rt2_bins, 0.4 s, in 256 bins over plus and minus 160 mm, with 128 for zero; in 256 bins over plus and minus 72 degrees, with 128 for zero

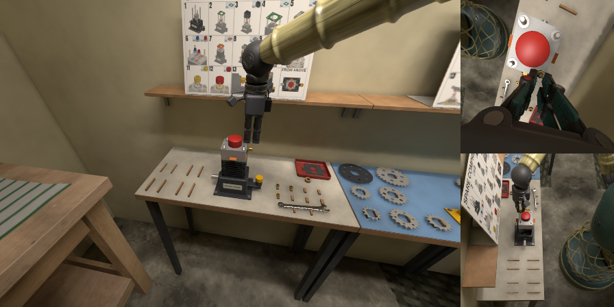R 655 -60 220, 0 1 -100, 100 -8 0, 12. Camera 138 1 509, 82 2 -57, 2 -100 0

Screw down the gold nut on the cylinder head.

0 128 127 128 128 128 128 193
